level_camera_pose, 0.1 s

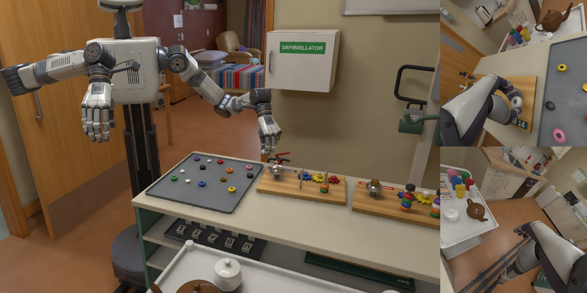R -332 310 874, 0 100 0, 12 0 -99, 96, tips 15 -12 123, 21 106 124, 4 106 125, -13 107 122, -28 104 102. L 174 515 1179, -1 100 0, -31 -1 95, 21, tips 15 -29 124, 24 -66 125, 6 -64 125, -10 -41 57, -22 -42 52. Base. Camera 640, -1 39 92, 100 2 0
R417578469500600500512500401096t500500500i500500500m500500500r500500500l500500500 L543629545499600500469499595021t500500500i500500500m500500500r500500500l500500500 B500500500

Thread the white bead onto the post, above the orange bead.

L555626535500600499458500591007t501490498i499506499m500503499r499499499
